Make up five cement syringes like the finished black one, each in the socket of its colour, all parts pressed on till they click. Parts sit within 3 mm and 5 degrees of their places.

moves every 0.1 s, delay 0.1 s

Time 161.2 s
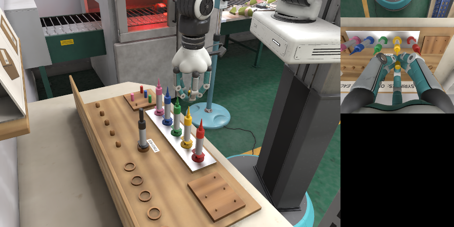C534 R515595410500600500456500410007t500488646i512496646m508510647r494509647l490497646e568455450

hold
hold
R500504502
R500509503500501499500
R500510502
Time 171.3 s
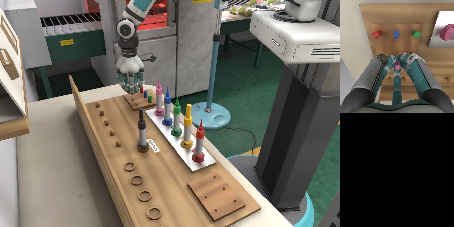C534 R463627479500600500456500410008t500489647i512497646m507510647r493509647l490496646e529486479

R526461480
R529464477
R531466477
R532468476
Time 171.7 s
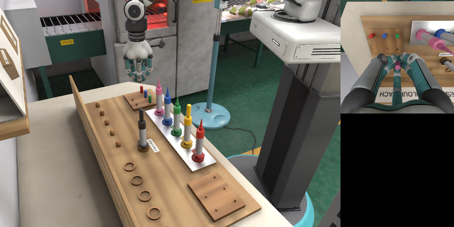C534 R473610471499600500456500410008t500489647i512497646m507510647r493509647l490497646e540470475

R532469476
R529475479
R524482483
R517491489
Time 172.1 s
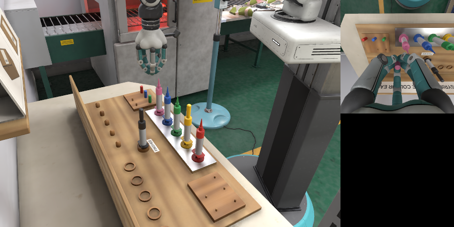C534 R486597461499600500456500410008t500489647i512497646m507510647r493509647l490497646e553459471

R511497494
R505500497
hold
R501499501
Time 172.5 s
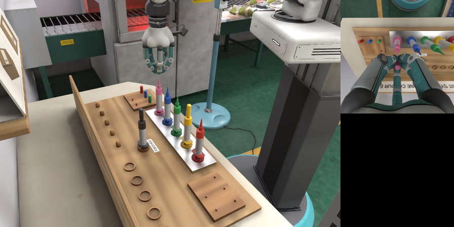C534 R491595457500600500456500410008t500489647i512497646m507510647r493509647l490497646e557456470

hold
hold
Rt500514491r513486488
hold
hold
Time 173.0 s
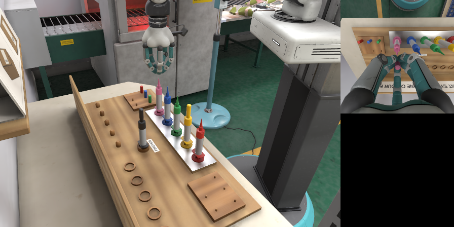C534 R491595457500600500456500410008t500489647i512497646m507510647r494510647l490497646e557456470

R500505502500499500500
R500510503
R500510502
R501507501r511484488
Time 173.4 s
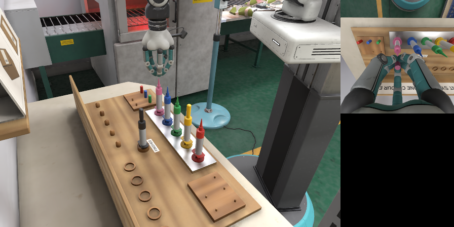C534 R490598457500600500456500410008t500489647i512497646m507510647r494510647l490497646e556457470

R501507501
R501508501501500500500
R501510501
R501512501
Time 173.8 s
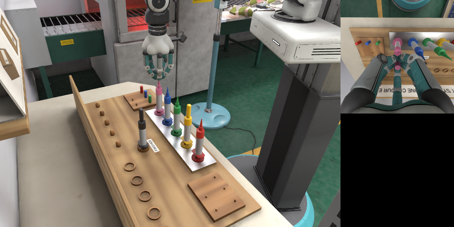C534 R490602457500600501456501410008t500489647i512497646m507510647r494510647l490497646e553459469

R501512502
R501510502
R501506501
hold
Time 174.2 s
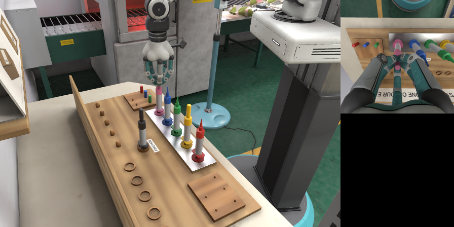C534 R490607457500600501456501410007t500489647i512497646m507510647r494510647l490497646e550462468

hold
Rt501511494i486503492m490487491r509488492l512504493
Rt500504498i495501497m497495497r503496497l504502497
Rt500499500i501500500m501500500r500501500l499500500
hold
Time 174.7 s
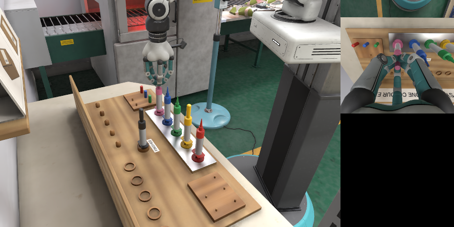C534 R490607457500600501456501410008t500489647i512497646m507510647r493510647l489497646e550462468

Rt500499500m500501500r500501500
Ri500500499m500501500r499501500l499500500
Rt500497499i502499499m501502499r498502499l497499499
Rt500493499i507497500m504506499r496505499l493498500
Rt500490499i512495500m506508499r494507500l490497500
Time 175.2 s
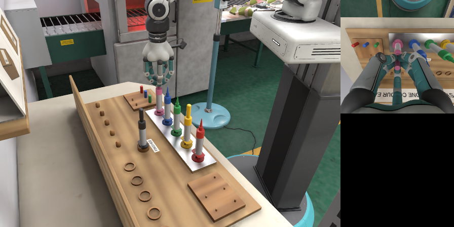C534 R490607457500600501456501410014t500486647i514496646m509512647r492512647l487496646e550462468

Ri508497501m505506500l493497501
Rt500496500i503499500
Rm501501500r499501500
R501500501i499500500l499500500
R501504501
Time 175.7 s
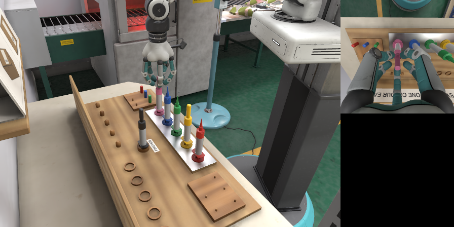C534 R490607457500600501456501410031t500477646i523493646m514519647r486519647l479493647e550462468

R502510501
R502519501
R501527501
R500531501
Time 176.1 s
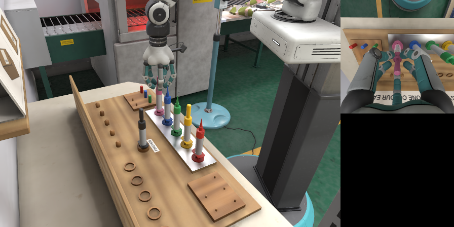C534 R491612457500600501456501410031t500477646i522493646m514519647r487519647l478493646e547465468

R500531501
R502524501
R502517501
R502514501
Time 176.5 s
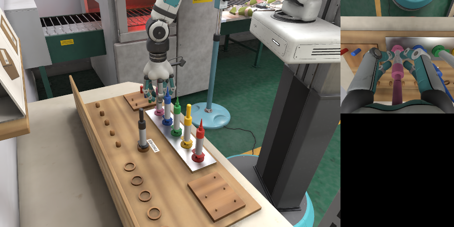C534 R491625457501600501456501410031t500477646i522493646m514519647r487519647l478493646e539473466

R503517501
R504517501
hold
R504516502
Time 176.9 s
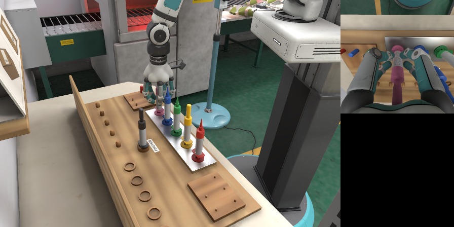C534 R490626457499600501456500410031t500477646i522493646m514519647r487519647l478493646e538474466

hold
R504513502
R504499502
R503483502
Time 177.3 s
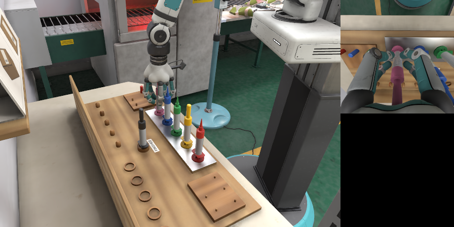C534 R491626457499600501456500410031t500477646i522493646m514519647r487519647l478493646e538474466

R502463501500498500500
R502447501499495500500
R502443502500494500500
R500444503500494500500
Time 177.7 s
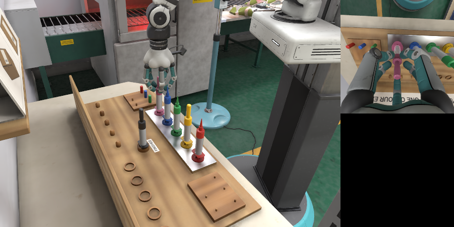C534 R491610457500600500461500408031t500477646i522493646m514519647r487519647l478493646e546465468

R498445506500494499500
R495448512500494499500
R489458522500494500500
R484473531500495500500
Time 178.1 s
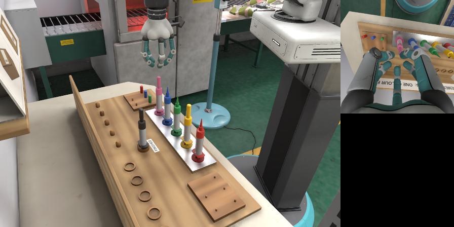C534 R489587461500600500469500405031t500477646i522493646m514519647r487519647l478493646e560454471

R483502533500495500500
R485530529500494500500
R489547521500494500500
R493551515500494500500
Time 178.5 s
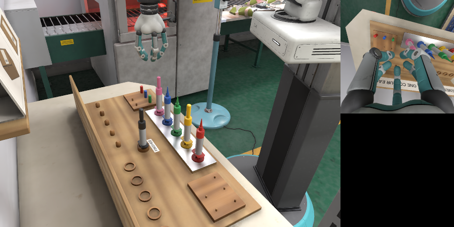C534 R482592473500600500477500403031t500477646i522493646m514519647r487519647l478493646e557456476

R497553510500494500500
R499552507500495501500
R499547504500496501500
R500539502
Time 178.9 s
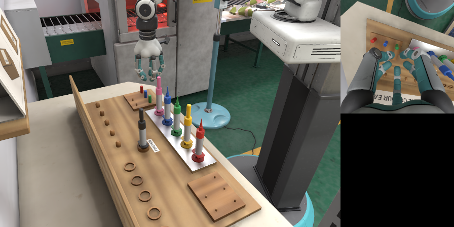C534 R480614477501600500485500401031t500477646i522493646m514519647r487519647l478493646e542468478

R501527501
R501516501
R501507501
hold
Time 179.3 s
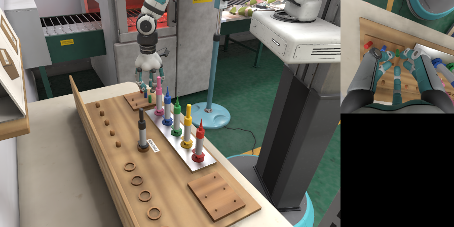C534 R480625477500600500486500401031t500477646i522493646m514519647r487519647l478493646e535476478

hold
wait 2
R501506500
R501515499
R501523499
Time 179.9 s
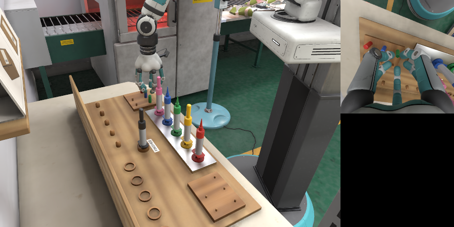C534 R480626477500600500486500401031t500477646i522493646m514519647r487519647l478493646e535477478

R500526500
R501520500
R501510501
R501503501
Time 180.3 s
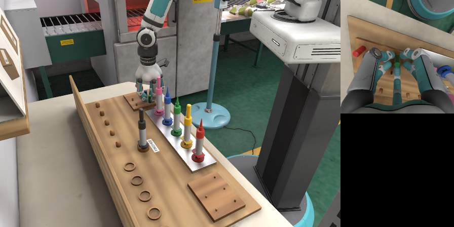C534 R480636477501600500486500401031t500477646i522493646m514519647r487519647l478493646e530484478

hold
hold
R501500500t500501500i499500500m499499500r501499500l501500500
Rt500504500i496501500m497496500r503496500l504501500
R501500501t500504500
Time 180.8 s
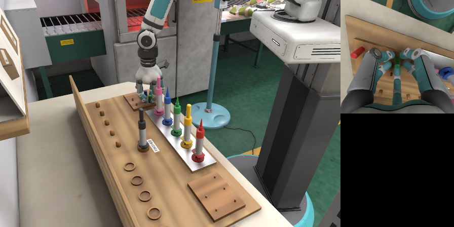C534 R480637477500600500486500401030t500477646i522493646m514519647r487518647l478493646e529485478

R501500501t500504500i496502500m497496500r503496500l505502500
Rt500504500i496502500m497496500r503496500l505502500
Rt500504500i496502500m497496500r503496500l505502500
Rt500504500i495501500m497496500r503495500l505502500
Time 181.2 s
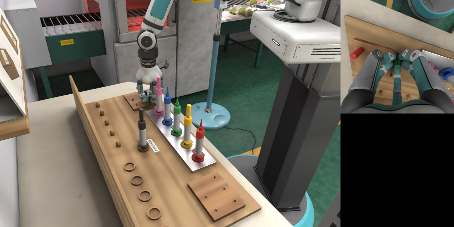C534 R480638477500600500486500401020t500482646i518494646m511514647r490514647l483495647e529486478

Rt500505500i495501500m496495500r503495500l505502500
Rt500505500i495501500m496495500r503495500l505502500
R501498501t500503500i495502500m498497499r504495499l506502499
R501495501t500503498i495502497m496495496r504495496l506501497
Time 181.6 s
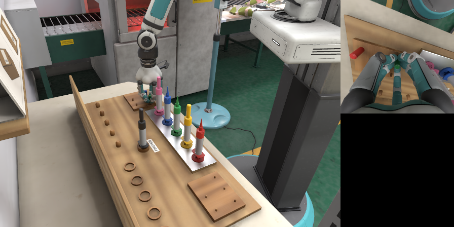C534 R480638477500600500486500401010t500486647i513496647m508511648r493510648l488496648e529486478

R501491501t500508495i488504492m492489491r508489491l512503492
R501482500t500513492i482506487m488484487r511485487l518505487
R501473500t500513492r511485488
R500460501501502500500m490485488
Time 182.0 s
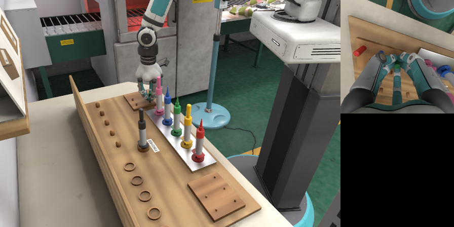C534 R480634477500600500486500401007t500487647i512496647m506509646r494508646l489497647e531482478

R501452501501505500500
R501448499500506500500
R504448495499506500500m491485489
R507450488500506500500
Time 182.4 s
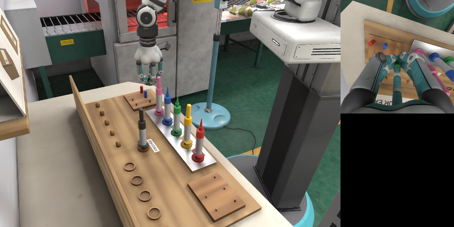C534 R480615477500600501480501402007t500487646i512496646m506509646r494508646l490497646e541470478

R511454481500506500500
R516462472500506499500
R520469465500506499500
R522478460500505500500
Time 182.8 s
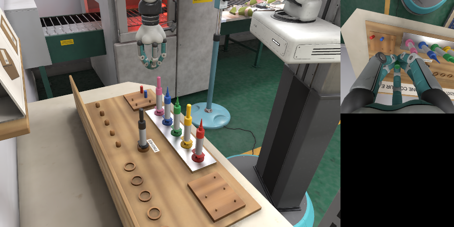C534 R485596468500600501471501404007t500487646i512496646m506509646r494508646l490497646e554458474

R524486457499505500500
R525493456499506499500m492484489r510486489
R525498455499506499500
R525503456500506500500
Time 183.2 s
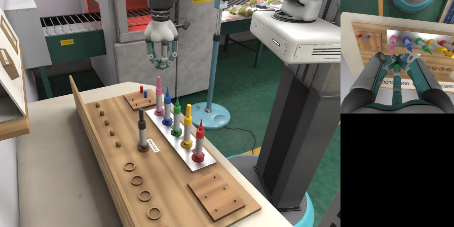C534 R494589450500600501463501407007t500487646i512496646m506509646r494508646l490497646e563453468

R524506457500505500500
R521509464499504500500
R516511472
R510510482
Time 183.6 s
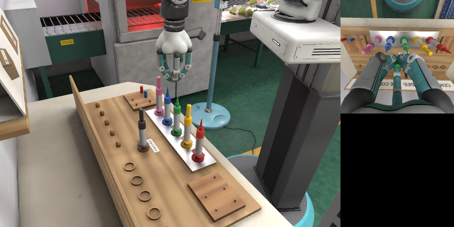C534 R504592432500600501457501410007t500487646i512496646m507509646r494508646l490497646e566453460

R506507491
R503503497
hold
Ri482507488m492485490r510487490l516504490
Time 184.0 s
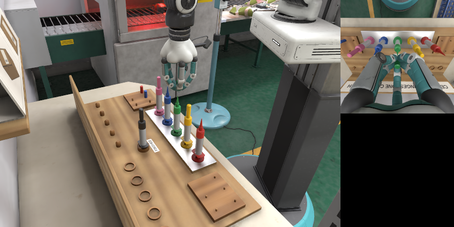C534 R507595426500600501456501410007t500487646i512496646m507509646r494508646l490497646e565454457

hold
hold
R501504501
R500508501
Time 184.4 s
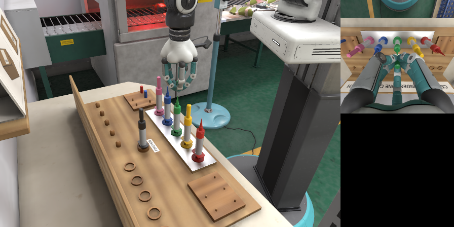C534 R507595426500600500456500410007t500487646i512496646m507509646r494508646l490497646e565454457

R500509501
R500508501
R501507501
R501508502t500513492m493484490l516503490
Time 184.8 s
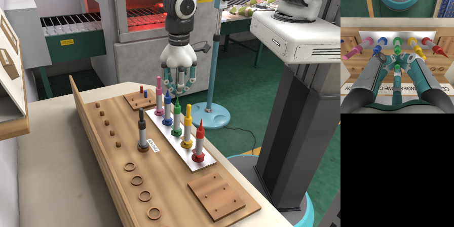C534 R507599426500600501456500410007t500487646i512496646m507509646r494508646l490497646e562456456

R502510502
R501512501
R501512501
R501510501
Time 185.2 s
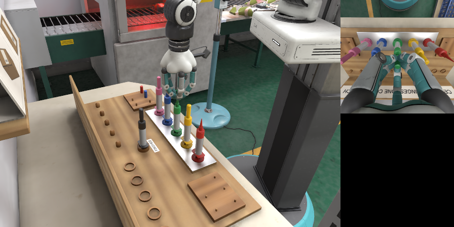C534 R507604426500600500456500410007t500487646i512496646m507509647r494508646l490497646e560458454

R501505501
hold
hold
Rt500510495i486505491m494488493r507490493l512502493
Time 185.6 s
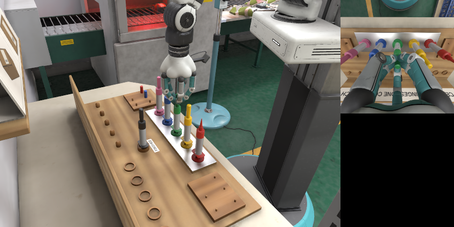C534 R507607426500600500456500410007t500487646i512496646m508509647r494508646l490497646e558460453

Rt500503498i495502497m498496498r503496498l504501498
Rt500499500i501500500m500500499r500501500l499500500
Rm500501500
Rm501500500r500501500
Rt500499499i500500499m501500499r499500499l500500499
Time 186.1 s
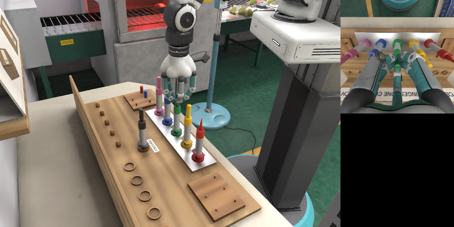C534 R507606426500600500456500410011t500486647i514495647m508511647r493510647l488496647e558460453

Rt500497499i503499499m502502499r498502499l497499499
Rt500492499i507498499m505507499r494507499l492497499
Rt500491501i509497500m506508500r493509500l489496500
Rt500495501i506498501m504506501r495507501l492497501
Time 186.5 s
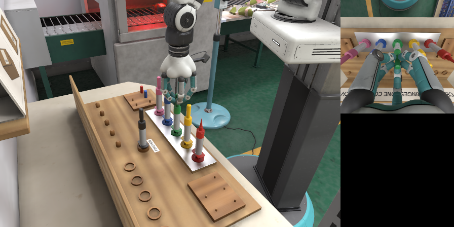C534 R507607426500600500456500410020t500481646i518494646m511514646r490513646l484495645e558460453

hold
hold
R501500501
R501505501
R502511501
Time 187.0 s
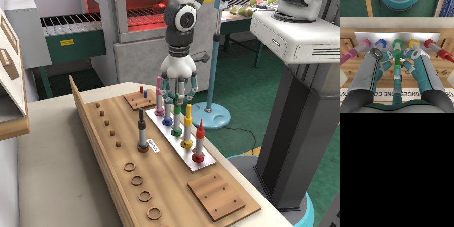C534 R507607426500600500456500410030t500477647i522493647m514518647r487518647l478493646e558460453

R502520501
R501528501
R501532501
R500531501
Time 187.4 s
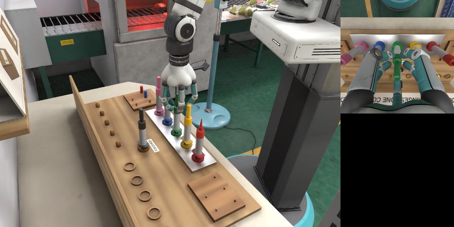C534 R507615426500600501456501410030t500477647i522493647m514518647r487518647l478493646e553465450

R501524501
R502518501
R502515501
R503517502
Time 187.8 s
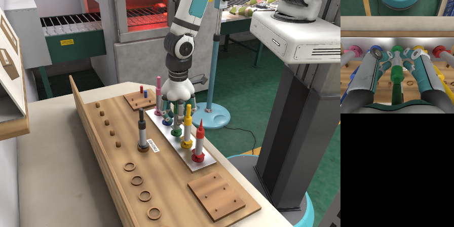C534 R507626426500600500456500410030t500477647i522493647m514518647r487518647l478493646e547472447

R503517503
hold
hold
hold
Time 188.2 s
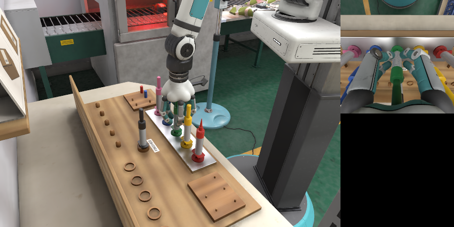C534 R507627426499600500456499410030t500477647i522493647m514518647r487518647l478493646e546472447

R504501503
R504484503
R501466501500502499500
R501450502499503500500
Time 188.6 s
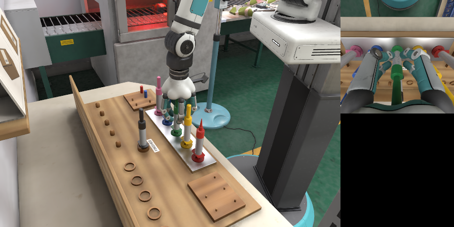C534 R507622426500600501456501410030t500477647i522493647m514518647r487518647l478493646e548470448

R502445502499504500500
R501447503500504500500
R496454509501504500500
R490462519500504500500
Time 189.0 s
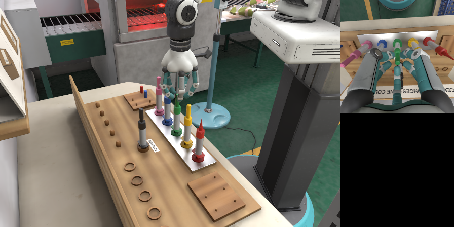C534 R507600427500600500451500413030t500477647i522493647m514518647r487518647l478493646e561457455

R484477533500505499500
R479490543500505499500
R476499546500504500500
R476503546500504500500
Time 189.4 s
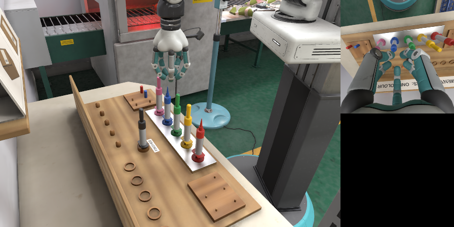C534 R500592441501600500445500417030t500477647i522493647m514518647r487519647l478493646e564453463

R477506547501504500500
R477507547501504501500
R478510546501504501500
R477512545500505501500
